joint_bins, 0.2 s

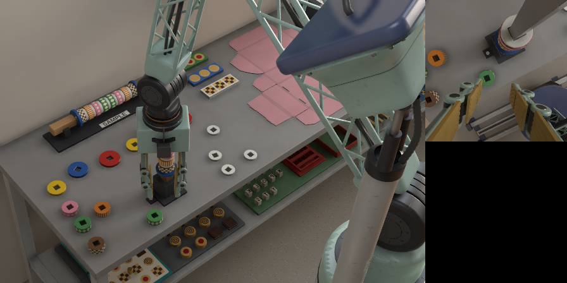R joints -19 36 133 -3 11 57, 550 177 128, 0 -1 -100, -58 -82 1, 54. Torso joints 151. Base. Camera -367 886 1463, 51 -48 -71, -65 -76 4

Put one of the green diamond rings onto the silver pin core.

125 142 124 126 118 152 78 128 128 128 128
